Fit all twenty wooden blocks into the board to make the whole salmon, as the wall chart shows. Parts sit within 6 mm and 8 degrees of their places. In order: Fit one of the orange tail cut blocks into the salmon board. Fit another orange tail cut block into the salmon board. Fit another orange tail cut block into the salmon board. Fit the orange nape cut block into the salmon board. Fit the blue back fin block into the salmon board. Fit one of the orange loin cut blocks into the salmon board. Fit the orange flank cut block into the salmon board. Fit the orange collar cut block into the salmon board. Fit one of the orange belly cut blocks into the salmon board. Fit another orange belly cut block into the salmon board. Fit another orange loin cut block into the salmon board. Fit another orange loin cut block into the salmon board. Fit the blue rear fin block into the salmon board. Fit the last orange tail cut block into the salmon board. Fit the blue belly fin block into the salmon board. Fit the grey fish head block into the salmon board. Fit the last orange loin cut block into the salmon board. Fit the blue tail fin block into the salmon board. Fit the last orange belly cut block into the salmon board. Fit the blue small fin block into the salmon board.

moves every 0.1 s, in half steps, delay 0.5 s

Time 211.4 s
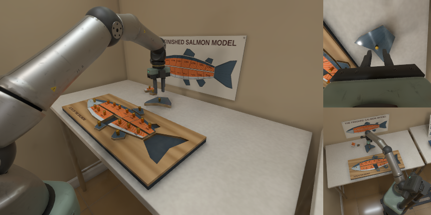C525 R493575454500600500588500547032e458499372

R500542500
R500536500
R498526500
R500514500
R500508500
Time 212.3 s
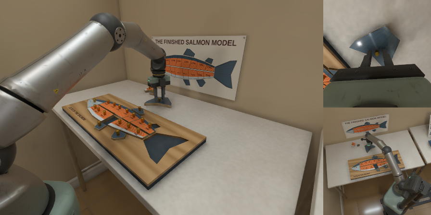C525 R493586454500600500588500547032e459502374

hold
hold
hold
hold
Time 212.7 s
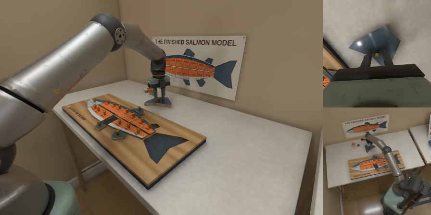C525 R493587454500600500588500547032e459502374

R500492500
R500482500
R500458498
R501438492500498500500
R502432470500490500500
R503442444500482500500
R506464412500474500500e508424426
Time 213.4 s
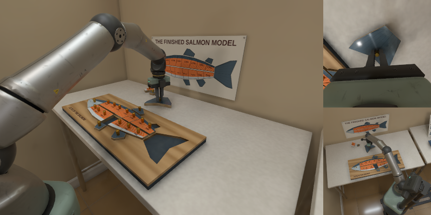C525 R493587454500600500588500547012e459502374

R507484390498468500500
R506494382498464502500
R504496381500462502500
R506498378500462500500
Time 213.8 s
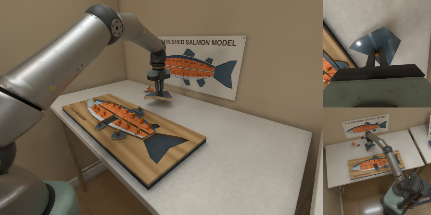C525 R493575451500600500586500550012e458496370

R506498378498462500500
R506500380498464500500
R508500380500464500500
R506498380500462500500
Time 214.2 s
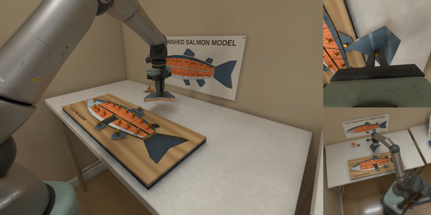C525 R495570429501600500572500569012e459479352

R506498380498462502500
R506500380498464502500
R508500382500464500500
R506500396500466500500
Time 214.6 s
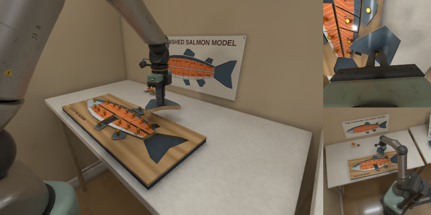C525 R496571402501600500550500587012e456467334

R504504412498472500500
R503520444498482500500
R502530472500492500500
R501528490
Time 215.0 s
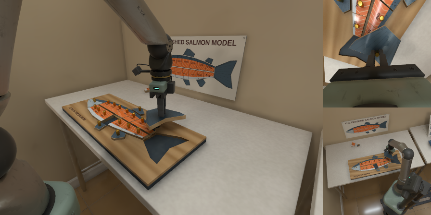C525 R497570375500600500523500597012e449460319

R500520498
R500514502
R500510502
R500506500
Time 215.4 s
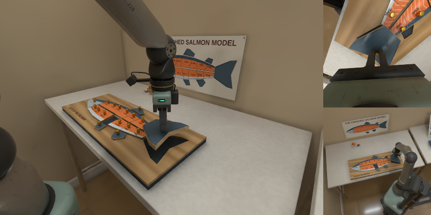C525 R498572357501600500503500600012e443457312

R500506500
hold
hold
hold
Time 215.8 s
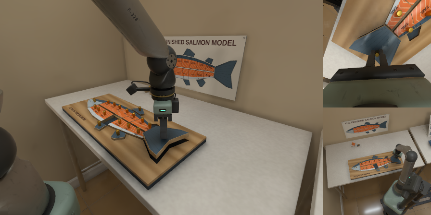C525 R498578355501600500502500600012e446458312

R500502500
R500504500
R500504500
R500504502
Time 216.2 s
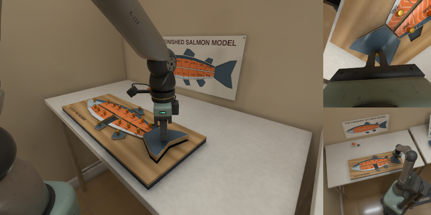C525 R498579355501600500502500600012e447458313

R500506502
R500508500
R500510498
R500510500
R500508500
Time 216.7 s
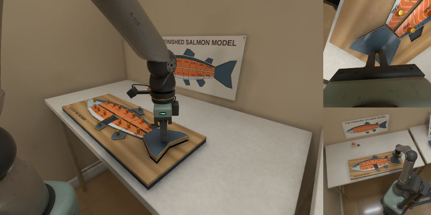C525 R498580355501600500502500600012e448459313

R500506500
hold
hold
R500502500500500500512
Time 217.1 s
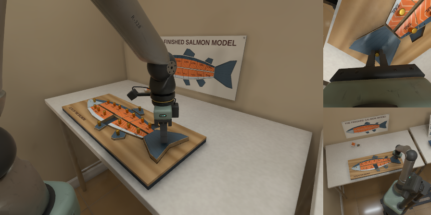C525 R498582355501600500502500600012e449459313

hold
hold
hold
R500498500
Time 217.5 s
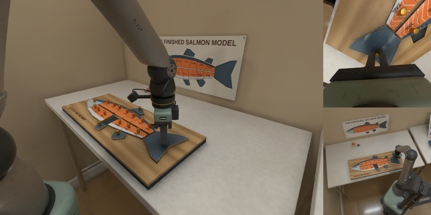C525 R498583355501600500502500600012e450460314

R500490500
R500480500
R500466500500504500500
R500458500500512498508
R500468500499528494500
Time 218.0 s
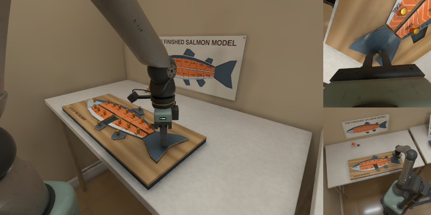C525 R498583356501600500502500600024e450460314

R500484500499544494500
R500496500497556492500
R500500500495562489500
R500500502495566489500
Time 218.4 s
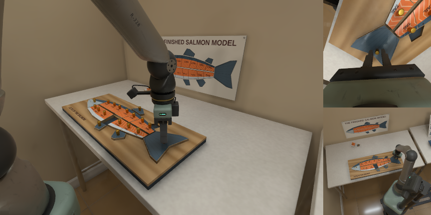C525 R498579355501600500503500600024e447458313

R500500500493566491500
R500500500493566493500
R500500500491568493500
R500500500489568492500
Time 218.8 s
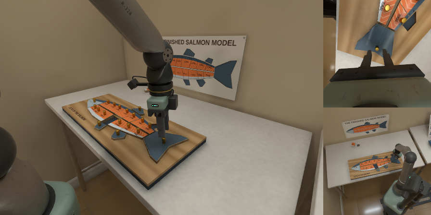C525 R498574355506600498533500594032e442457313

R500500502489566494500
R499500510490566497500e527512524
R497500524490568499500
R493500554488568500500
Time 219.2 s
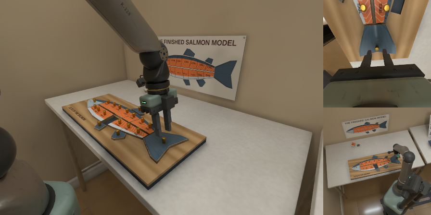C525 R498574356509599489574500567032e441457316

R487502585488566500500
R484502607488566502500
R483500615489566505500
R482502619489566505500
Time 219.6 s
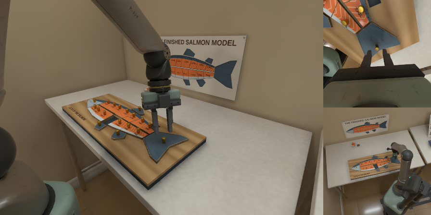C525 R498574356505597477598500522032e445459321

R482502619491566507500
R482502619493566507500
R482500617493566509500
R482500619495568509500
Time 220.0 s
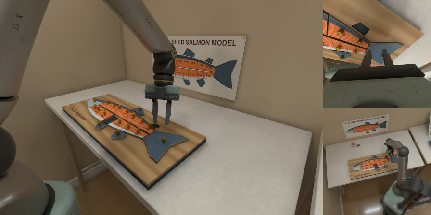C525 R496574373491595469596500471032e454466334

R484502617497568510500e528564546
R482500619496566512500
R484500619498566512500
R484500619500568512500
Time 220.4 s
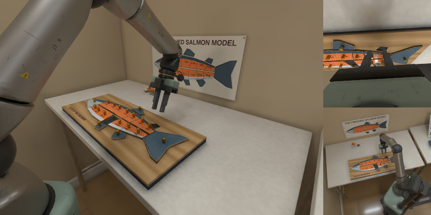C525 R492574399471591472570500428032e461479351

R484500617502568512500
R484502619505568511500
R484500621507568511500
R486498621507568509500
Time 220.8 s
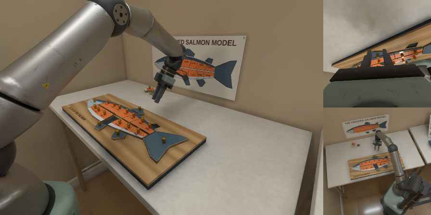C525 R488574425453587487526499403032e466494363

R486500621507570509500
R484498619509570509500
R486500619511568508500
R486498621513568506500
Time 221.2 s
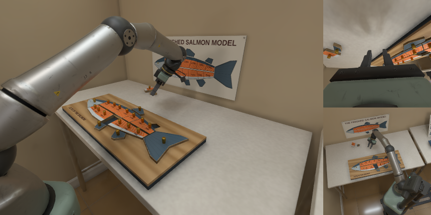C525 R484575452445583513476499403032e467505370

R486498617514568504500
R488498607512562502500
R492500592510554501500
R496502562508538499500
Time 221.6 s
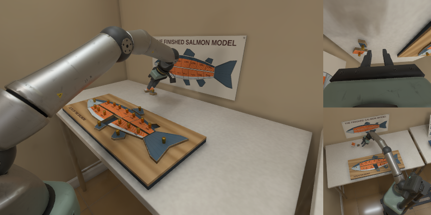C525 R480574478453578542432499427032e463510376

R499506534506520499500
R504504513504508499500
hold
hold
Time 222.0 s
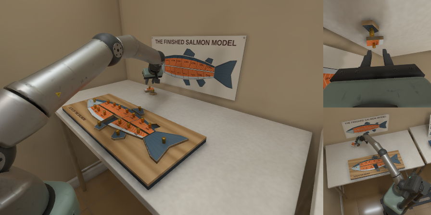C525 R476575503477572565406499467032e453515384

hold
R502510500
R500522500
R500534500
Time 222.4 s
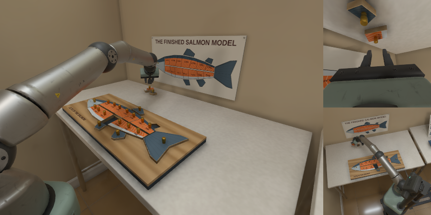C525 R475576512489569571401499485032e448520387

R502536500
R502530500
R500520500
R500512500
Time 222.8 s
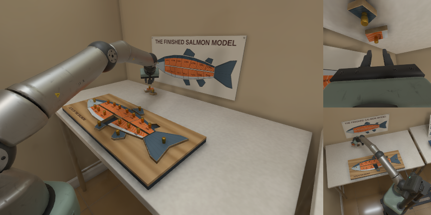C525 R475576512489569571401500485032e448520387

R500508500
hold
hold
R500500500498502500468
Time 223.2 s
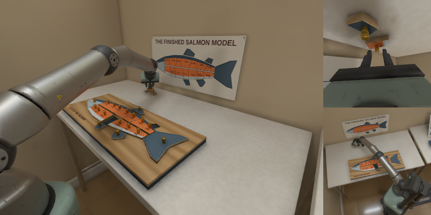C525 R475584512489569571401500485032e448523388

hold
R500500500500500500500
hold
hold
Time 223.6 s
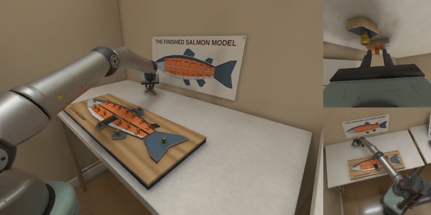C525 R475585512489569571401500485032e448524388

hold
R500492500
R500482500
R500458498
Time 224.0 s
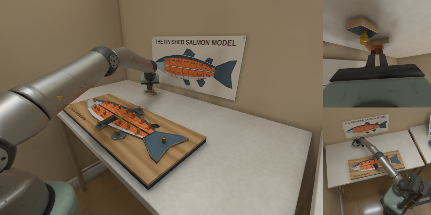C525 R475585512490570571401500486012e448524388

R499438492
R492432469500496500500
R483444443500492500500
R477464416500488500500
R470484395498484500500
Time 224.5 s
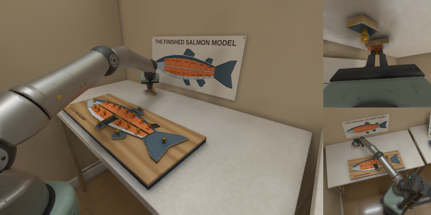C525 R475583512490570571401500486012e448523388

R465496384498480502500
R463500382498480502500
R465502382498480500500
R466500380500480500500
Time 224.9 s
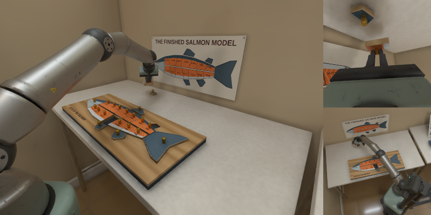C525 R474570505488569571401500483012e447507382

R467502383500482502500
R465502382498482502500
R463500382498480502500e504456426
R467500383500482500500
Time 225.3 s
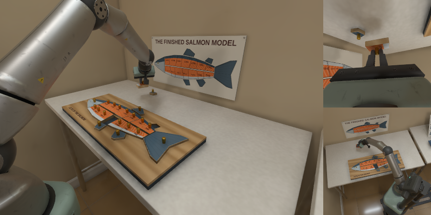C525 R467568481479569569404500471012e451486365

R467502383500482500500
R465502382498480502500
R467500385498480502500
R467500385500482502500
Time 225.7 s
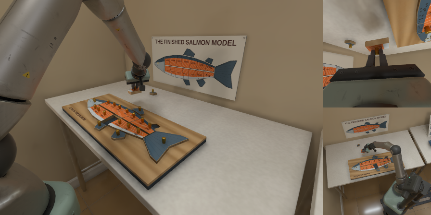C525 R459568455470569565409500458012e454473348

R467500389500482502500
R471502399498484502500
R479514429498488500500
R489524458500492500500
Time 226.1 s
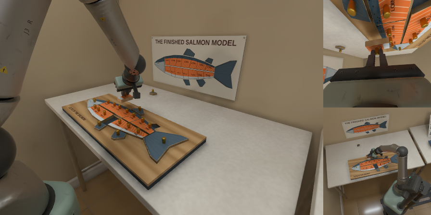C525 R451568429461570561416501446012e451465332

R496524481
R499518494
R500514500
R502512500
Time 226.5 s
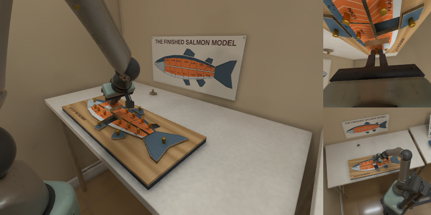C525 R444569405454569555423500436012e443458321

R502508500
R500506500
hold
hold
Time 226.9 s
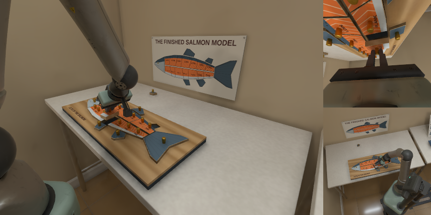C525 R442573399452569554426500433012e444459321

hold
R500502502
R500504502
R500506500
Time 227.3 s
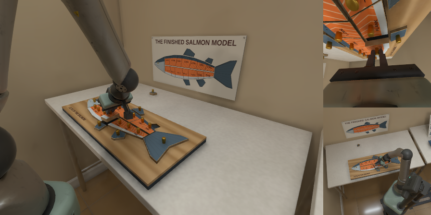C525 R442575399452569554426500433012e446460322

R500508500
R500510500
R500510500
R500510500
R500510500
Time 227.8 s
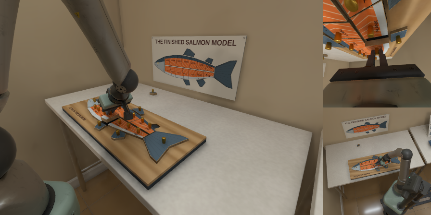C525 R442576399452570554426500433012e447460323

R500510500
R500508500
R500508500
R500508498e514504500
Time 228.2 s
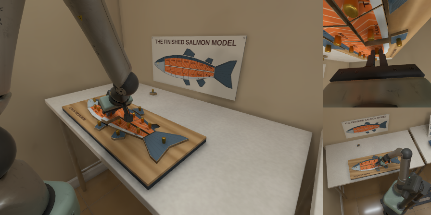C525 R442578399452569554426500433012e449461324

hold
hold
hold
R500502500500500500513
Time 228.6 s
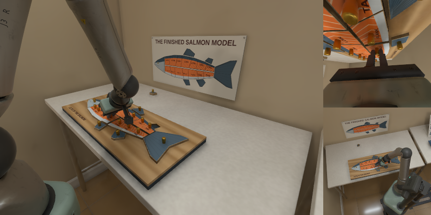C525 R442580399452569554426500433012e451462325

hold
hold
hold
R500498500
